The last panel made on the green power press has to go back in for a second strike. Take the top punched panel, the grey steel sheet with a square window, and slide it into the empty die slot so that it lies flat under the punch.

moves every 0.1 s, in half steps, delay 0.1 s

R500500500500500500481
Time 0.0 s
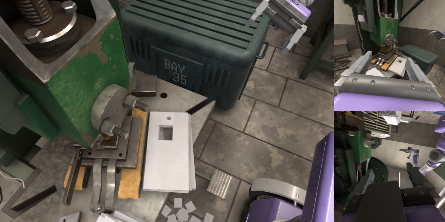C556 R555592367439507421576533445094e631540373 L509591239455507589589514543094e572525208

R488518495505500496500
R471546488512500490461
R453576479523500483500
R440598472532502478460
R436606468539502480500
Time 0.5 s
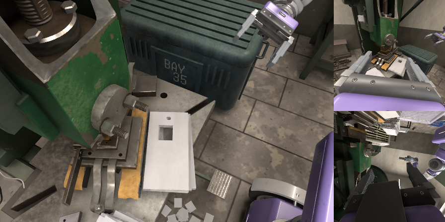C556 R549601364440518422579533448094e628541374 L509591239455507589589514543094e572525208

R437602469544500484500
R440590472545500488460
R441580474546500492460
R441570474547500497473
R438560476548500501500
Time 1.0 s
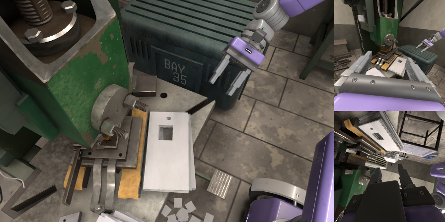C556 R532627356445553436583540462048e615544374 L509591239455507589589514543094e572525208

R437550475548500507500
R438542474545500509500
R437536469541500515500
R435532463538500517500
R438532461535502520500
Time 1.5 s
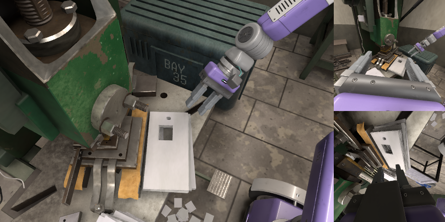C556 R515640348441571462580558483036e604546372 L509591239455507589589514543094e572525208

R438530455531502521500
R443530451528502521500
R445532444525502523500e447602524
R453532445519504523500e449598514
R463528450515504521500e453586503
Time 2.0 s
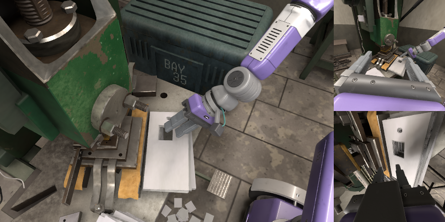C556 R499649335428567482567574502036e593567380 L509591239455507589589514543094e572525208

R475524461511504517500e465566498
R484520469506504513500
R492512481504502507500
R496504493
hold
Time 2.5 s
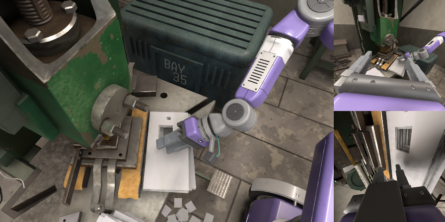C556 R493655325419557490557582507036e583584380 L509591239455507589589514543094e572525208

hold
hold
R500504500
R500508500
R500512500
R500512500
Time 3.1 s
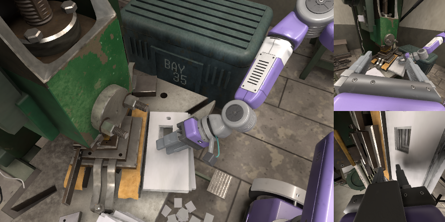C556 R493656325419557490557582507036e583584380 L509591239455507589589514543094e572525208

R501512502
R501512502
R500512500
R500512500
R500512500
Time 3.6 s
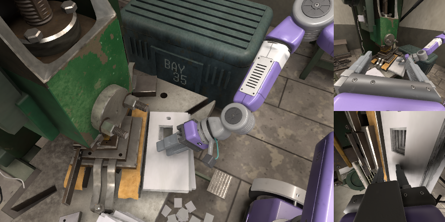C556 R493659325419557490557582507036e583587380 L509591239455507589589514543094e572525208

R500512500
R500500500
hold
hold
hold
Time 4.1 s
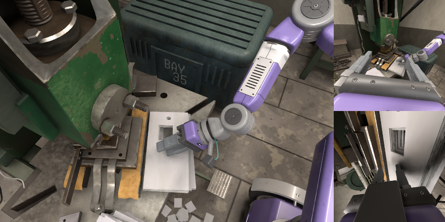C556 R493660325419557490557582507036e583588380 L509591239455507589589514543094e572525208

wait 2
R500502500
R500504500
R503506500
R513506500
R527506501
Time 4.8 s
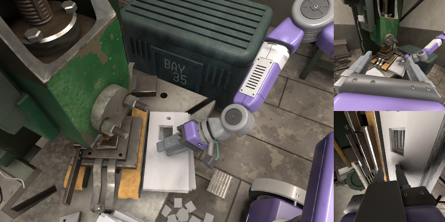C556 R493660325418557490556582507035e583588380 L509591239455507589589514543094e572525208

R534506500
R536506499
R536506499
R534502500
R523490502
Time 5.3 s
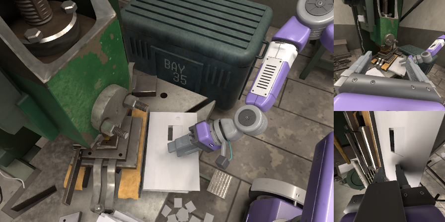C556 R502660325418557490556582507035e587588383 L509591239455507589589514543094e572525208

R512478498500500500500
R522474489499500511500
R545478482498498523500
R563486478496498529500
R567492474494498534500e551598530 Le498500501
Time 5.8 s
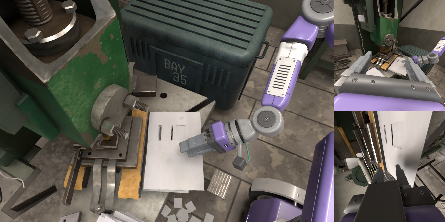C556 R510655322413548489547588507036e592589386 L509591239456507589589514543094e572525208

R566502473494498534500e554610520
R559508476496500529500
R537506485498500520500
hold
R502500499
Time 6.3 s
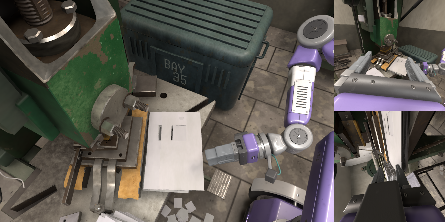C556 R524655317404526487526596504036e603613390 L509591239456507589589514543094e572525208

hold
R501504502498500501500
R501520502496500514500
R503538503496502527500
R504544502497502534500
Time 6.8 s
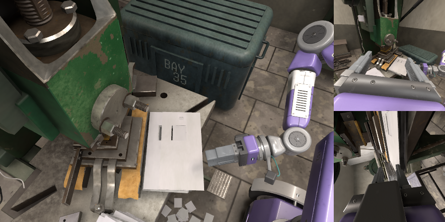C556 R524657317403522487521598502036e606617390 L509591239455507589589514543094e572525208

R502540499497502534491
R489526496497500521500
R475512495498500507484
R466502497
R468500496
